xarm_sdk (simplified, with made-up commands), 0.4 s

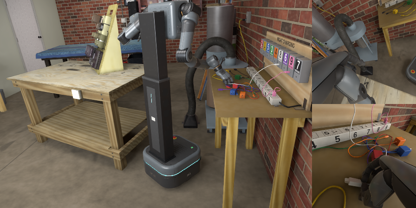R 325 -350 862, 42 -2 -91, -30 -95 -12, 0, tips 18 38 106, 24 52 108, 6 44 70, -13 40 62. L 182 521 1162, -21 -4 -98, -92 34 18, 71, tips 17 13 122, 29 -104 124, 6 -44 75, -13 -40 67. Base. Camera -1113 -1315 1438, 55 74 -39, 78 -62 -8
right.set_servo_cartesian([325.2, -350.0, 861.9, -172.5, -24.0, -20.7])
right.set_gripper_position(0)
right.move_thumb(17.9, 37.6, 106.3)
right.move_index(24.4, 52.4, 108.1)
right.move_middle(5.6, 43.9, 70.2)
right.move_ring(-13.2, 40.3, 62.2)
left.set_servo_cartesian([181.6, 521.2, 1161.7, 169.5, -5.9, -108.9])
left.set_gripper_position(624)
left.move_thumb(16.6, 13.2, 121.7)
left.move_index(28.8, -103.9, 124.2)
left.move_middle(5.6, -43.9, 74.7)
left.move_ring(-13.1, -40.2, 66.7)
base.move(0.0, 0.0, 0.0)

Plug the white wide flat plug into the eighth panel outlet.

right.set_servo_cartesian([325.1, -350.1, 906.2, -174.3, -23.1, -19.0])
right.move_thumb(18.1, 40.1, 106.0)
right.move_index(24.4, 49.4, 106.6)
right.move_middle(5.6, 43.8, 68.3)
right.move_ring(-13.2, 41.3, 60.7)
left.set_servo_cartesian([181.5, 521.4, 1161.7, 169.5, -5.9, -108.9])
left.move_thumb(16.7, 12.9, 122.2)
left.move_index(28.8, -105.8, 124.2)
left.move_middle(5.6, -43.4, 74.8)
left.move_ring(-13.1, -40.2, 66.8)
